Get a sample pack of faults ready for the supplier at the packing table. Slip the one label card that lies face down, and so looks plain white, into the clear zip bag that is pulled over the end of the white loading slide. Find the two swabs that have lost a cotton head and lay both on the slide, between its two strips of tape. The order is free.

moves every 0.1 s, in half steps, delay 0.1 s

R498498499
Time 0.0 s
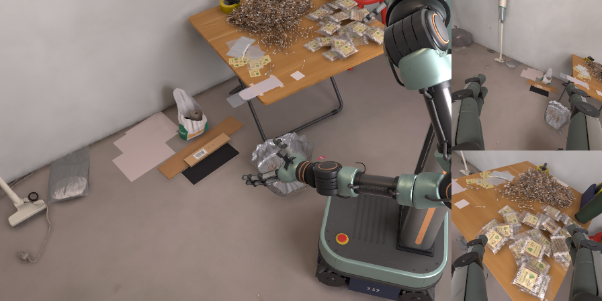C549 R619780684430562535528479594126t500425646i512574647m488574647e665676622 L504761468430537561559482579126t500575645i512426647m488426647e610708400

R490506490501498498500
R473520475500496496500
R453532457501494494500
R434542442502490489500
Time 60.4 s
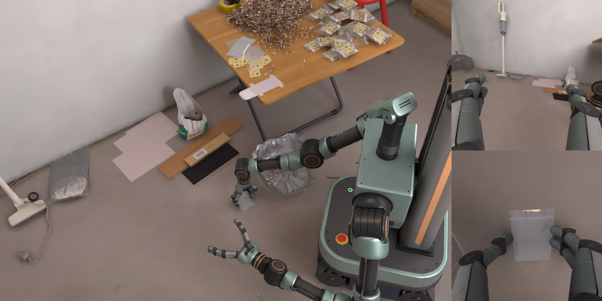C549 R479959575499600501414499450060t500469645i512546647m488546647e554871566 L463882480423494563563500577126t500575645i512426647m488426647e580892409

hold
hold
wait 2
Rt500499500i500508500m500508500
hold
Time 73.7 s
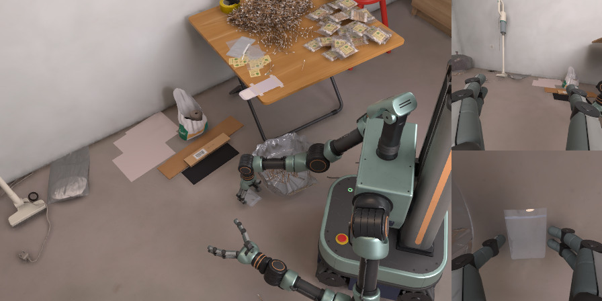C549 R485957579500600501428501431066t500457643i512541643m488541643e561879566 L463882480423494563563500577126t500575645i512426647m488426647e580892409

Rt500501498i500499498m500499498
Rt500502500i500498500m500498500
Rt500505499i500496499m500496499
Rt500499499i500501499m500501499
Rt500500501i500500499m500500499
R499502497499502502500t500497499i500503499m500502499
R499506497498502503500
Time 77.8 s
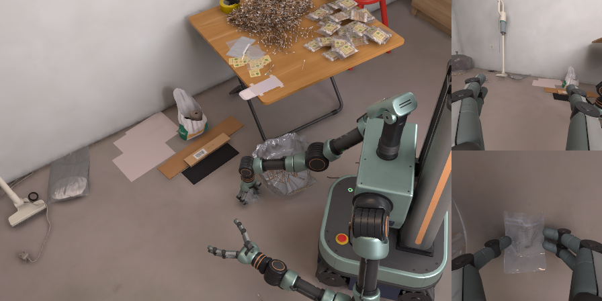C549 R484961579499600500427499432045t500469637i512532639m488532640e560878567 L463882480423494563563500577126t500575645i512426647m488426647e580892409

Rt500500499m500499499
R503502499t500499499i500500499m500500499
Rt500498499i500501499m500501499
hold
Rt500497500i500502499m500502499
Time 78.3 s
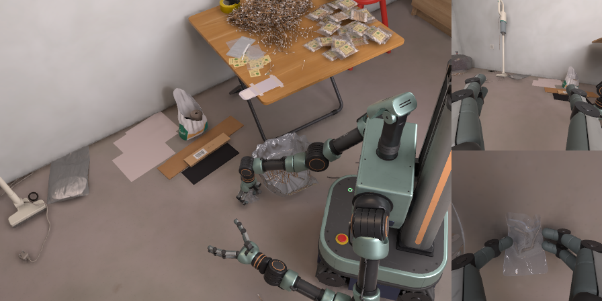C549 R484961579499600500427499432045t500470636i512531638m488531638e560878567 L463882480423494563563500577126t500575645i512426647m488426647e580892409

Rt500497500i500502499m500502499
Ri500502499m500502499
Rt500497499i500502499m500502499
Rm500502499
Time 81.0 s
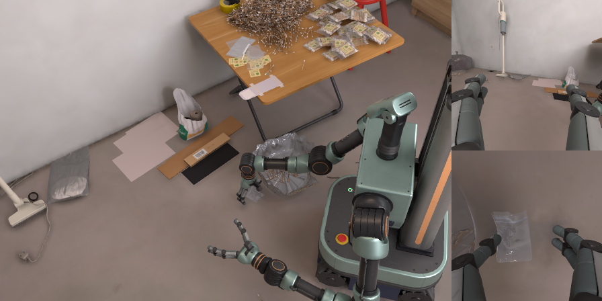C549 R485954578499600500427499432084t500449645i512550647m488550647e563881565 L463882480423494563563500577126t500575645i512426647m488426647e580892409

R511474488
R508482493
R505490496
hold
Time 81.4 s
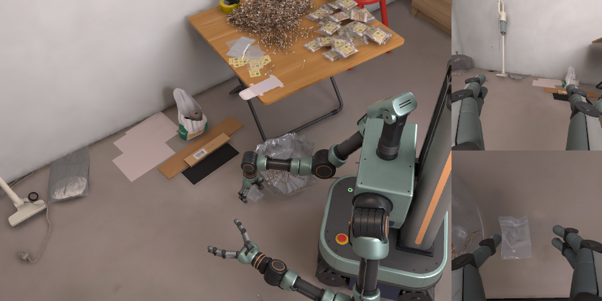C549 R488949576499600500427499432084t500449645i512550647m488550647e566884562 L463882480423494563563500577126t500575645i512426647m488426647e580892409

hold
hold
R497498505500518500500
R496500511500536500500
R496502519500552500500
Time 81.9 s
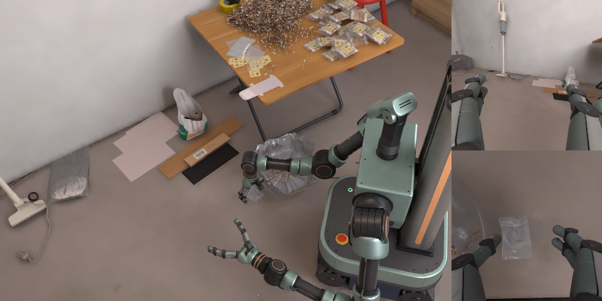C549 R487949576499600500423499436084t500449645i512550647m488550647e566884562 L463882480423494563563500577126t500575645i512426647m488426647e580892409

R497502521498564499500
R496500523498566499500
R494500522500566500500
R494502522500570500500
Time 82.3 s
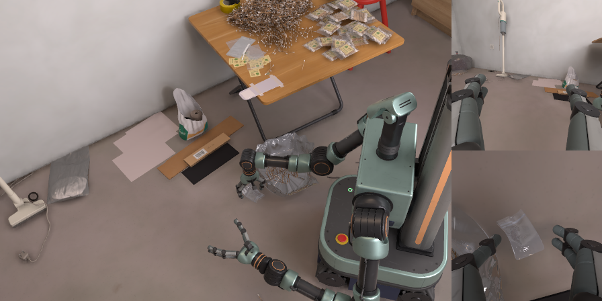C549 R486950580500600500403500474084t500449645i512550647m488550647e564882566 L463882480423494563563500577126t500575645i512426647m488426647e580892409

R496502523500570500500
R496502523500570500500
R495500520500568500500
R494500522500568500500
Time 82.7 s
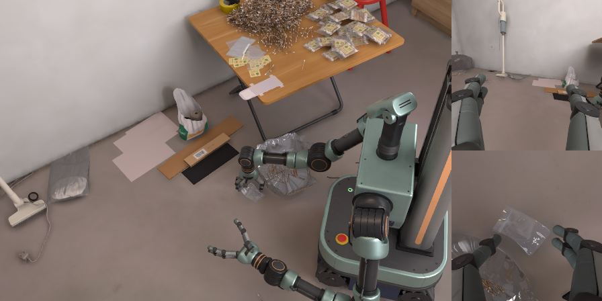C549 R485950585500600500403500526084t500449645i512550647m488550647e562880569 L463882480423494563563500577126t500575645i512426647m488426647e580892409

R497502521500566500500
R496500519500556500500
R497500512500540500500
R499500506499520502500
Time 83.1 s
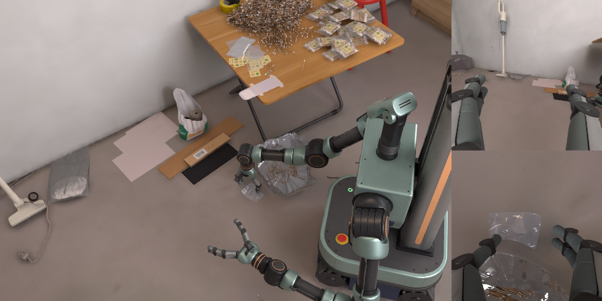C549 R484951589501600500426500567084t500449645i512550647m488550647e560878572 L463882480423494563563500577126t500575645i512426647m488426647e580892409

R499498502499506502500
R500498500
hold
hold
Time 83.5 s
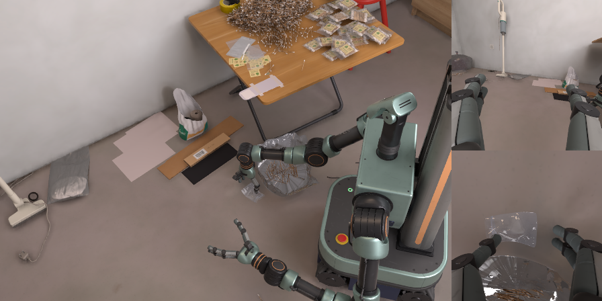C549 R484951590500600500432500574084t500449645i512550647m488550647e560877573 L463882480423494563563500577126t500575645i512426647m488426647e580892409

Rt500496501i500503501m500504501
Rt500492502i500511501m500511501
Rt500483502i500514501m500517501
Rt500480499i500515500m500516500
Ri500512499m500512499
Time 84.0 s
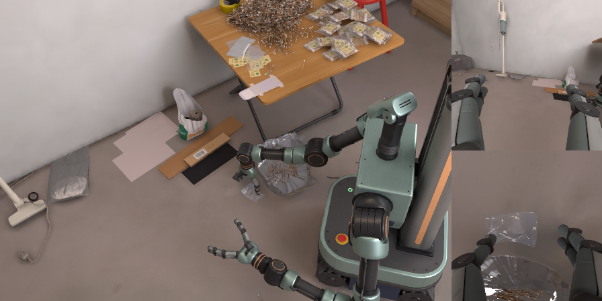C549 R484951590500600500432500573109t500436647i512562648m488564648e560878573 L463882480423494563563500577126t500575645i512426647m488426647e580892409

Ri500509499m500508499
hold
hold
Rt500505500i500496500m500496500
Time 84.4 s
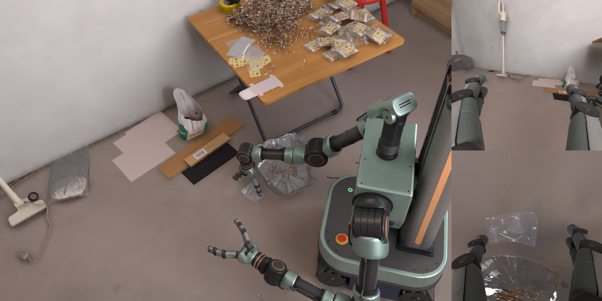C549 R484951590500600500432500573126t500425645i512573647m488574647e560878573 L463882480423494563563500577126t500575645i512426647m488426647e580892409

Rt500513500i500488500m500488500
Rt500513500m500489500
Rt500510499i500490499m500490499
Rt500506500i500490500m500489500
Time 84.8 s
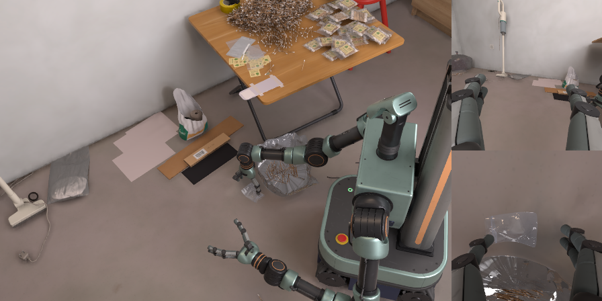C549 R484951590500600500432500573107t500438646i512562647m488563647e560878573 L463882480423494563563500577126t500575645i512426647m488426647e580892409

Rt500505500i500489500m500489500
Rt500505500i500489500m500488500
Rt500506500i500489500m500489500
Rt500507500i500489500m500489500
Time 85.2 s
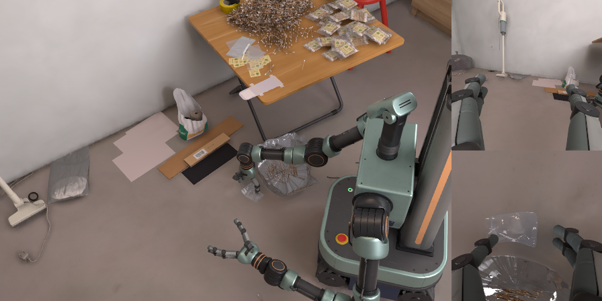C549 R484951590500600500432500573088t500445646i512550647m488550647e560878573 L463882480423494563563500577126t500575645i512426647m488426647e580892409

Rt500508500i500490500m500490500
Rt500508500i500495500m500495500
Rt500509500i500496500m500496500
Rt500504500i500499500m500499500
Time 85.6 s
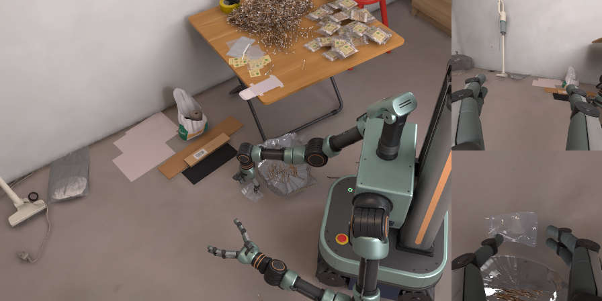C549 R484951590500600500432500573069t500454646i512540647m488540647e560878573 L463882480423494563563500577126t500575645i512426647m488426647e580892409

Rt500502500i500494499m500494499
Rt500503500i500499500m500499500
Rt500505500i500497500m500497500
Rt500512498i500493499m500493499
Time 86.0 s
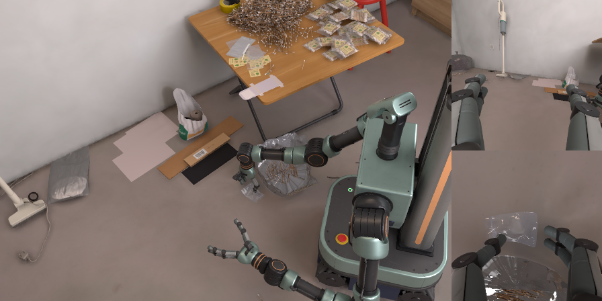C549 R484951590500600500432500573061t500458646i512537647m488537646e560878573 L463882480423494563563500577126t500575645i512426647m488426647e580892409

Rt500502500i500501500m500501500
Ri500503500
hold
hold
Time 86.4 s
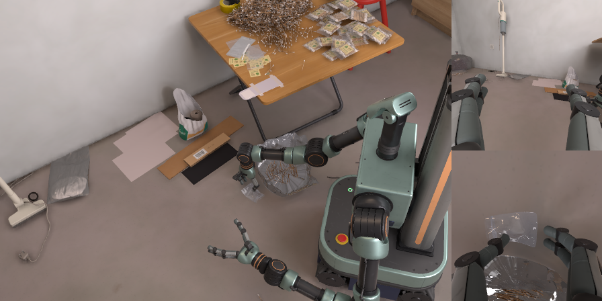C549 R484951590500600500432500573057t500462645i512536646m488536646e560878573 L463882480423494563563500577126t500575645i512426647m488426647e580892409

hold
Rm500501500
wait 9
Rt500515500i500512500m500511500
Rt500514501
Rt500514501
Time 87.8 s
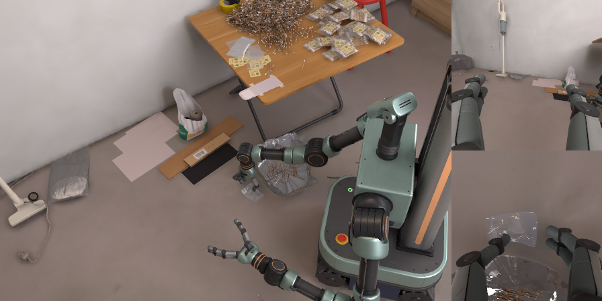C549 R484951590500600500432500573057t500468646i512543647m488543647e560878573 L463882480423494563563500577126t500575645i512426647m488426647e580892409

Rt500514500m500504500
Rt500511499
Rt500508499
hold
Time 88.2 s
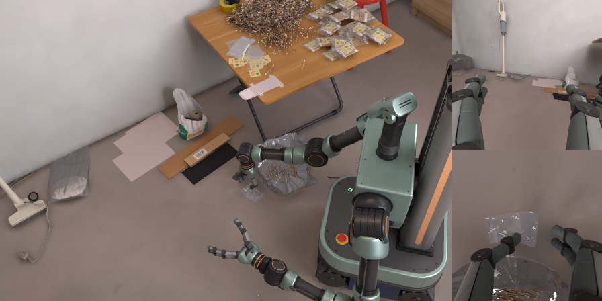C549 R484951590500600500432500573048t500484646i512549646m488549647e560878573 L463882480423494563563500577126t500575645i512426647m488426647e580892409

hold
hold
Rt500487500i500508500m500509500
Rt500486501i500505501m500505501
Rt500485500i500504501m500505501
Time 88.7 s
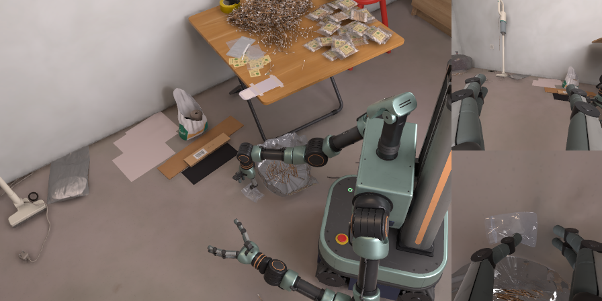C549 R484951590500600500432500573055t500480646i512553647m488553647e560878573 L463882480423494563563500577126t500575645i512426647m488426647e580892409

Rt500484500i500503501m500504501
Rt500485499i500504501m500504501
Ri500504501m500505501
Ri500505500m500505500
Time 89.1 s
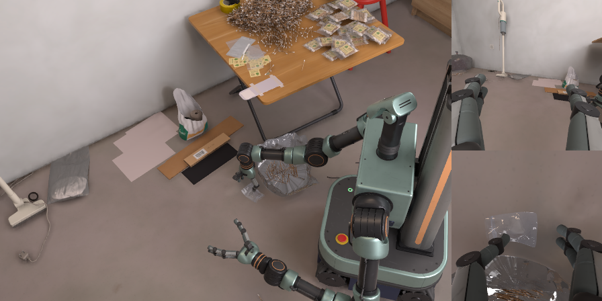C549 R484951590500600500432500573079t500461646i512558648m488558648e560878573 L463882480423494563563500577126t500575645i512426647m488426647e580892409

Ri500505500m500506500
Ri500505500m500506499
Ri500505500m500506499
Ri500505499m500506499
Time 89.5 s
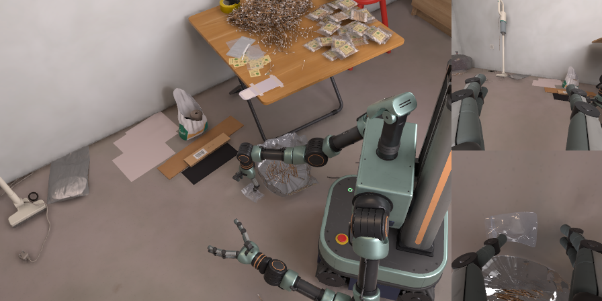C549 R484951590500600500432500573089t500458645i512564648m488565648e560878573 L463882480423494563563500577126t500575645i512426647m488426647e580892409

Ri500505499
R501498498i500505499m500505499
R502498492502500501500t500501500i500504500m500504499
R504498484i500504500
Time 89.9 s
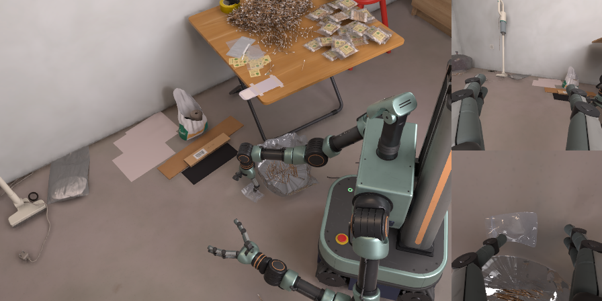C549 R484951590500600500432500573095t500458645i512570647m488571647e560878573 L463882480423494563563500577126t500575645i512426647m488426647e580892409

R506498478502500501500t500502500i500503500
R507500476503500502500m500501500
R506506478
R506512481t500501499
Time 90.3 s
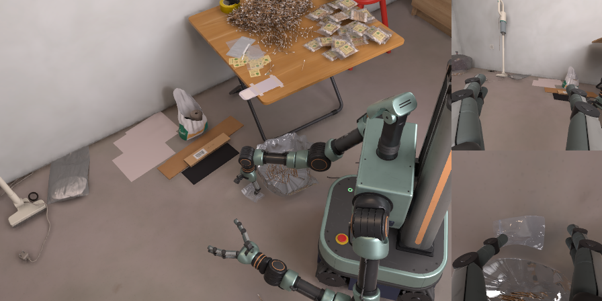C549 R485951585499600502432498573096t500460645i512574647m488574646e562881569 L463882480423494563563500577126t500575645i512426647m488426647e580892409

R504512489
R503514495t500501499
R501514498
R500512500
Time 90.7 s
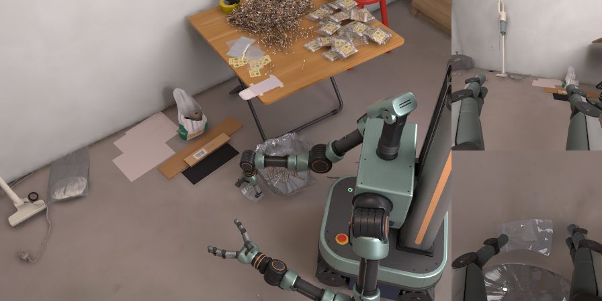C549 R486955583499600502432498573095t500461644i512574647m488574647e563882567 L463882480423494563563500577126t500575645i512426647m488426647e580892409

R500510500
R500508500
R500504500
hold
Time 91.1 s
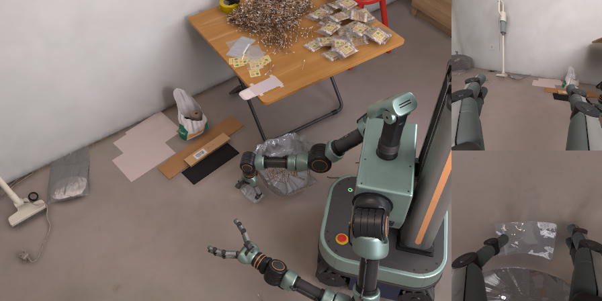C549 R486957583499600502432498573095t500461644i512574647m488574647e563881568 L463882480423494563563500577126t500575645i512426647m488426647e580892409

hold
hold
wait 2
R500500500501500503500
R500502500
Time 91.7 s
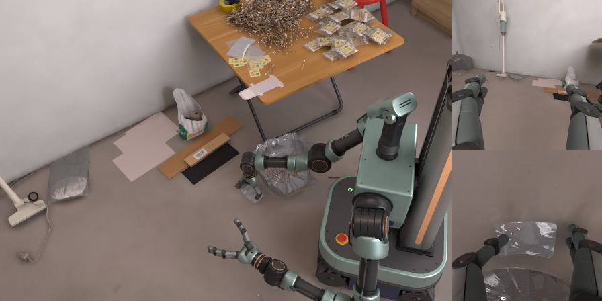C549 R486957583499600502432498573095t500461644i512574647m488574647e563881568 L463882480423494563563500577126t500575645i512426647m488426647e580892409

hold
R498502499
hold
R500500500
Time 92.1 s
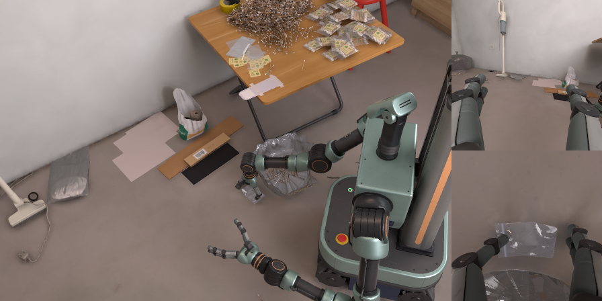C549 R486958583498600502432497573095t500461644i512574647m488574647e563881568 L463882480423494563563500577126t500575645i512426647m488426647e580892409

R500500500
hold
R502500501
R502500501
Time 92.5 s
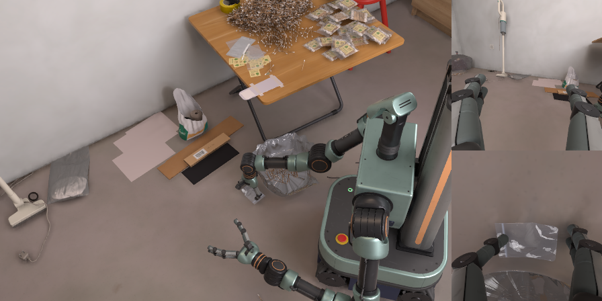C549 R486959583498600502432497573095t500461644i512574647m488574647e563881568 L463882480423494563563500577126t500575645i512426647m488426647e580892409

hold
hold
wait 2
R500494500
R501488498
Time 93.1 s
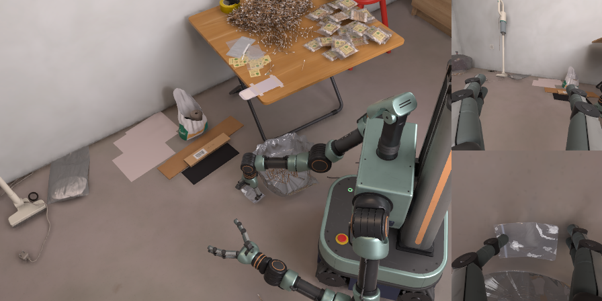C549 R486959583498600502432497573095t500461644i512574647m488574647e563881568 L463882480423494563563500577126t500575645i512426647m488426647e580892409

R501482498
R501478498498502499500
R500474500
R500472500500500500500
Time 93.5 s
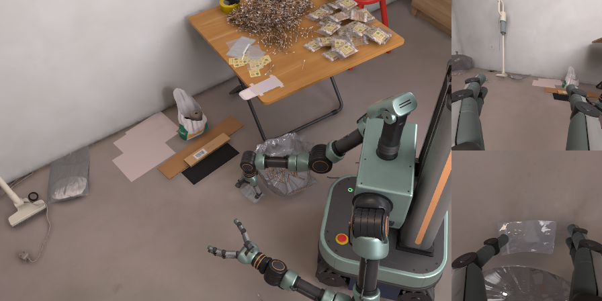C549 R486955583498600502433498574095t500461644i512574647m488574647e564882567 L463882480423494563563500577126t500575645i512426647m488426647e580892409

R500476500
R500484500
R500490500
hold
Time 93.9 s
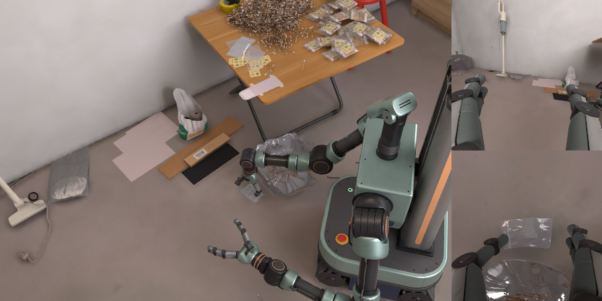C549 R486951583498600502433497574095t500461644i512574647m488574647e564882567 L463882480423494563563500577126t500575645i512426647m488426647e580892409

hold
hold
Rt500513500i500499499m500497500
Rt500514501
Rt500514501i500498500m500497500
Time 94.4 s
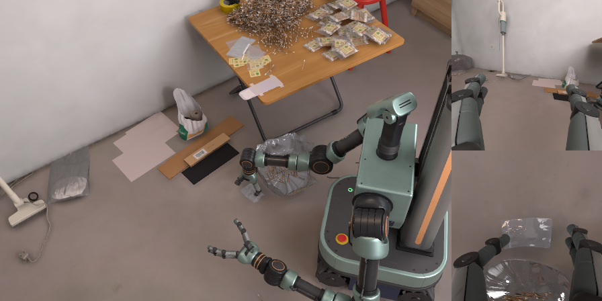C549 R486951583498600502433497574088t500467644i512573647m488572647e564882567 L463882480423494563563500577126t500575645i512426647m488426647e580892409

Rt500514499i500496500m500496500
Rt500513499i500495501m500495501
Rt500509499i500495500m500495500
Rt500504500i500495500m500494500
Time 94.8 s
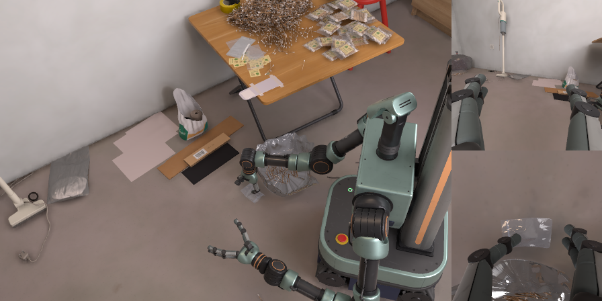C549 R486951583498600502433497574066t500484644i512568647m488567647e564882567 L463882480423494563563500577126t500575645i512426647m488426647e580892409

Rt500500501i500495500m500495500
Rt500499501i500494500m500494500
Rt500499501i500494500m500494500
Ri500494500m500494500
Ri500494499m500495499
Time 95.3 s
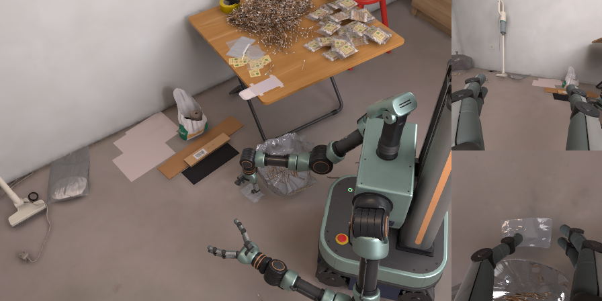C549 R486951583498600502433497574058t500485645i512560647m488559647e564882567 L463882480423494563563500577126t500575645i512426647m488426647e580892409

R499498502
R498500508m500499500
R496502516498500499500i500499500
R493504524
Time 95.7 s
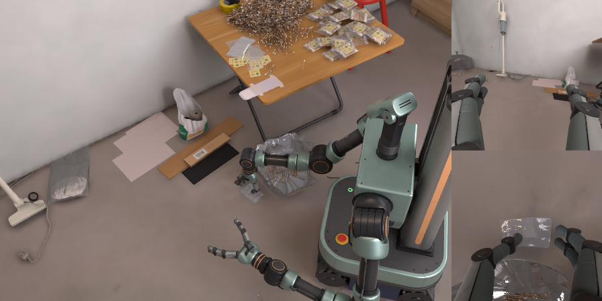C549 R486951584498600502433498574053t500484646i512554646m488554646e564882567 L463882480423494563563500577126t500575645i512426647m488426647e580892409

R492506526498500499500
R494506522497500498500
R495504518
R497500510
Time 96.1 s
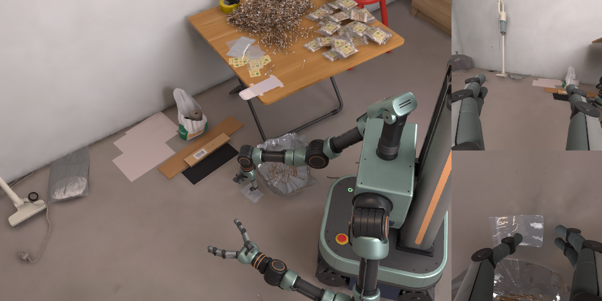C549 R484952589500600500433500574053t500484646i512554646m488555647e560878572 L463882480423494563563500577126t500575645i512426647m488426647e580892409

hold
hold
R501506498501500498500
R501514498
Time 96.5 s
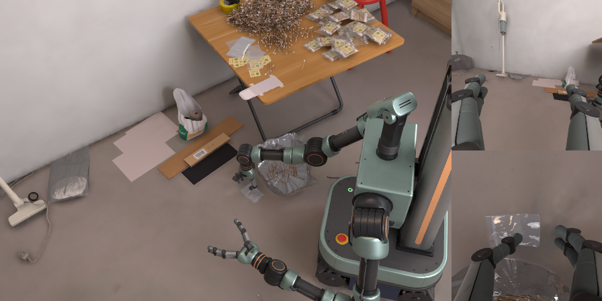C549 R483953590500600500433500574053t500484646i512554646m488555647e559877573 L463882480423494563563500577126t500575645i512426647m488426647e580892409

R501516498
R500516500
R500514500
R500510500
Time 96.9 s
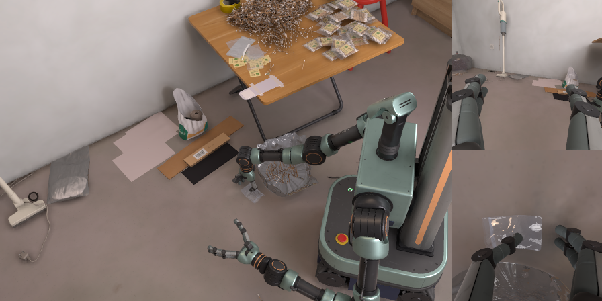C549 R483956589501600500433501574053t500484646i512554646m488555647e557875573 L463882480423494563563500577126t500575645i512426647m488426647e580892409

R500504500
hold
hold
hold
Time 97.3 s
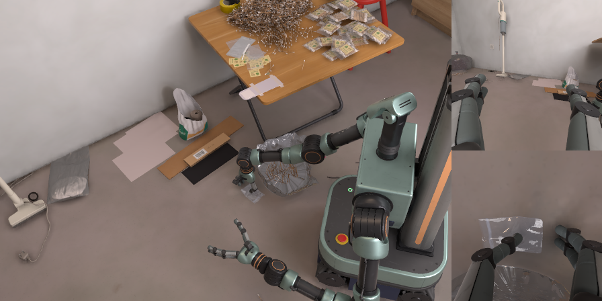C549 R483958589501600500433501574053t500484646i512554646m488555647e556874574 L463882480423494563563500577126t500575645i512426647m488426647e580892409

hold
R503498499498500499500
R501500498
R500500500
R500500500
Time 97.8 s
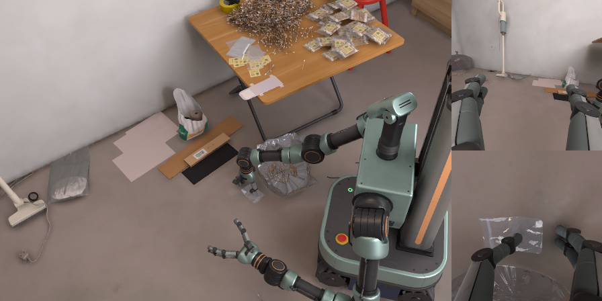C549 R483958589501600499433501574053t500484646i512554646m488555647e556873574 L463882480423494563563500577126t500575645i512426647m488426647e580892409

hold
R502500501
R502502501
hold
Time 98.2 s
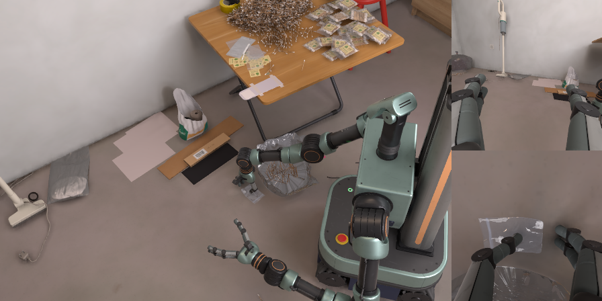C549 R483959589501600499433501574053t500484646i512554646m488555647e556873574 L463882480423494563563500577126t500575645i512426647m488426647e580892409

hold
R501498498m500499499
hold
hold
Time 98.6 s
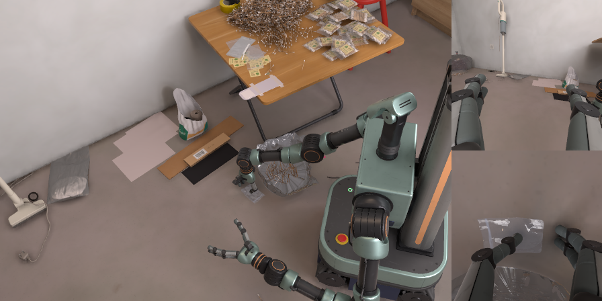C549 R484959589501600499433501574052t500484645i512554646m488554647e556873574 L463882480423494563563500577126t500575645i512426647m488426647e580892409

Rm500501500
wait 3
R500498500501500503500
hold
R501500498
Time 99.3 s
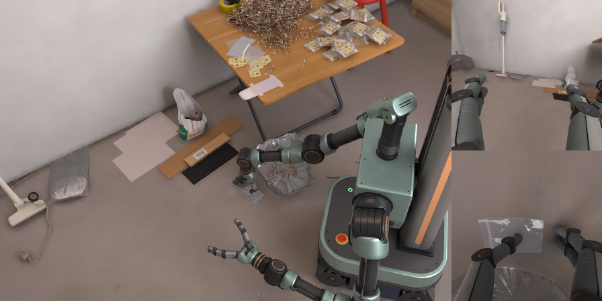C549 R483959589500600500433501574052t500485645i512554646m488554646e556873574 L463882480423494563563500577126t500575645i512426647m488426647e580892409

R500498500
hold
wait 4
R502498501502500501500i500489500m500488500
Ri500484500m500483500
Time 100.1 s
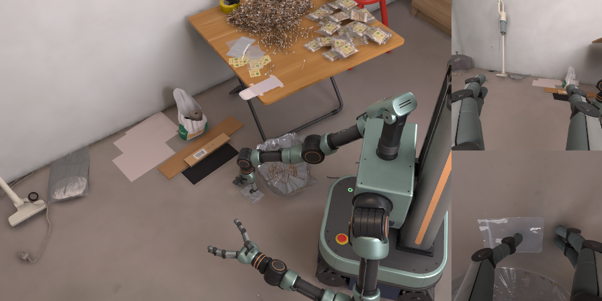C549 R483959589500600500433500574052t500485645i512554646m488554646e556874574 L463882480423494563563500577126t500575645i512426647m488426647e580892409

hold
hold
hold
hold
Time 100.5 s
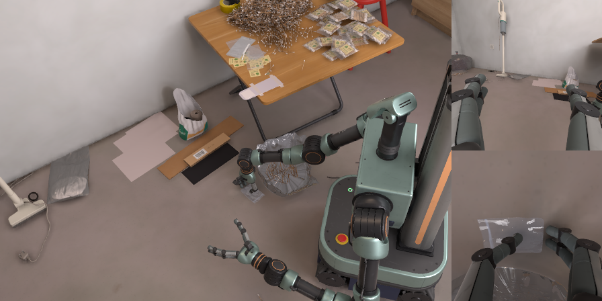C549 R484959590500600500433500574036t500485645i512538646m488538646e557874574 L463882480423494563563500577126t500575645i512426647m488426647e580892409

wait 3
R501500498
hold
hold
R500500500
hold
hold
